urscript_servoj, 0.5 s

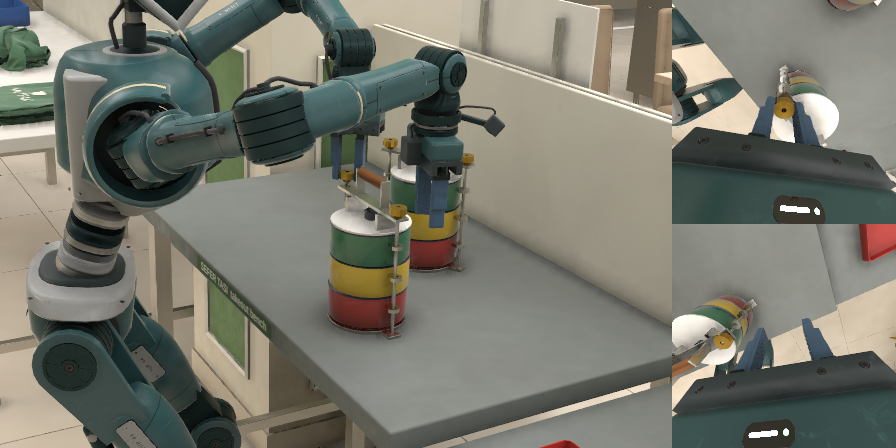R joints 124 56 -112 98 -71 95 33, 452 -302 1073, -1 -1 -100, 12 -99 0, 50. L joints 124 6 -107 96 -56 76 147, 372 -47 1053, -1 -1 -100, 92 -40 0, 26. Torso joints 378. Base. Camera 101 -1680 1584, 14 92 -35, 99 -14 3
servoj([2.1697, 0.9759, -1.9618, 1.7149, -1.2337, 1.6508, 0.5680]) # right
rq_move(140) # right
servoj([2.1650, 0.1030, -1.8591, 1.6759, -0.9807, 1.3240, 2.5675]) # left
rq_move(195) # left
set_torso([0.378])
set_base([0.000, 0.000, 0.0000])

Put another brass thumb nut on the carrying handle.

servoj([2.1688, 0.9744, -1.9620, 1.7128, -1.2336, 1.6506, 0.5671]) # right
servoj([2.1147, 0.1138, -1.8297, 1.6913, -1.0407, 1.3346, 2.3138]) # left
rq_move(255) # left
set_base([0.000, 0.000, 0.0001])
